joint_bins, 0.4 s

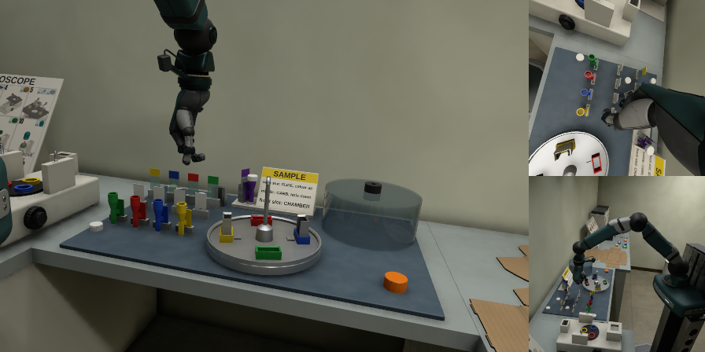R joints 22 45 83 51 -61, 552 -226 142, -46 -38 -80, 63 49 -60, 0, tips 37 52 117, 20 42 63, 5 44 116. Torso joints 728. Base. Camera -186 -270 313, 96 -12 -26, -10 -99 7

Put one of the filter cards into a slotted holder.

94 136 114 135 97 0 128 128 128 128 128 128 128 128 128 128 128 128 128
